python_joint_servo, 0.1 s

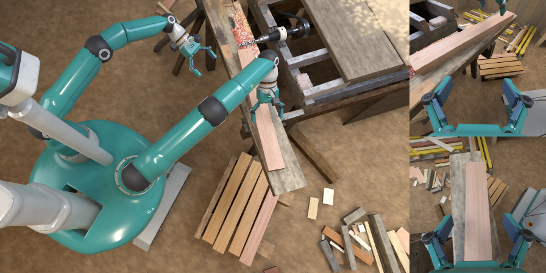R joints 17 50 50 -50 101 -50, 485 -507 807, -50 -39 -77, -62 79 0, 96. L joints -20 70 48 42 64 83, 592 -189 796, -13 -82 -55, -99 15 0, 96. Torso joints 360. Camera 39 -467 1765, 27 14 -95, 46 -89 0
right.servo_j([0.301, 0.869, 0.871, -0.875, 1.759, -0.872])
right.gripper.move(0.096)
left.servo_j([-0.341, 1.224, 0.839, 0.726, 1.108, 1.443])
left.gripper.move(0.096)
torso.move(0.360)

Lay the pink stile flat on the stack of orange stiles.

right.servo_j([0.309, 0.869, 0.896, -0.874, 1.736, -0.857])
left.servo_j([-0.341, 1.226, 0.837, 0.725, 1.109, 1.444])
